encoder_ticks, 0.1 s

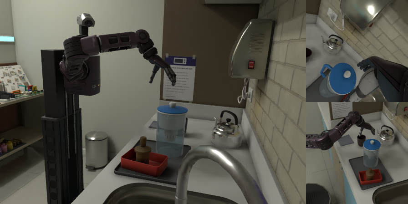R joints 126 53 -111 89 -90 69 -143, 568 -259 1207, 0 0 -100, 100 0 0, 81, tips 12 -11 103, 18 89 104, 3 89 105, -10 90 102, -23 87 86. Torso joints 707. Camera 773 -1251 1360, -23 94 -23, 97 25 4
3487,2650,788,3066,1021,2828,415,81,12,-11,103,18,89,104,3,89,105,-10,90,102,-23,87,86,707

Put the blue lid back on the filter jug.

done
